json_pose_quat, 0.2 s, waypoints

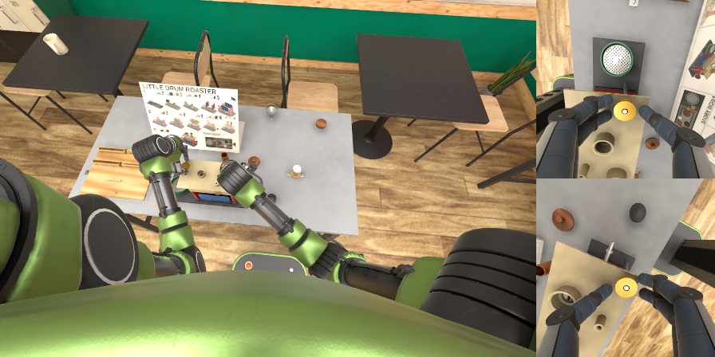R 388 154 179, 0 0 -100, -87 -50 0, 35, tips 0 -27 146, 12 25 146, -12 25 147. L 463 370 179, 0 0 -100, 100 0 0, 34, tips 0 26 145, 12 -25 147, -12 -25 146. Base. Camera 92 8 957, 40 4 -91, 10 -100 0
{"right": {"position": [0.388, 0.154, 0.179], "rotation": [0.000, 0.866, -0.500, 0.000], "gripper": 0.035, "thumb": [0.000, -0.027, 0.146], "index": [0.012, 0.025, 0.146], "middle": [-0.012, 0.025, 0.147]}, "left": {"position": [0.463, 0.370, 0.179], "rotation": [0.000, 0.707, 0.707, -0.001], "gripper": 0.034, "thumb": [0.000, 0.026, 0.145], "index": [0.012, -0.025, 0.147], "middle": [-0.012, -0.025, 0.146]}, "base": [0.000, 0.000, 0.000]}

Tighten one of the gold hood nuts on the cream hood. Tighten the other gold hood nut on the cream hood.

{"right": {"gripper": 0.034, "thumb": [0.000, -0.027, 0.145]}, "left": {"rotation": [0.000, 0.707, 0.707, 0.000], "thumb": [0.000, 0.027, 0.146], "middle": [-0.012, -0.026, 0.146]}}
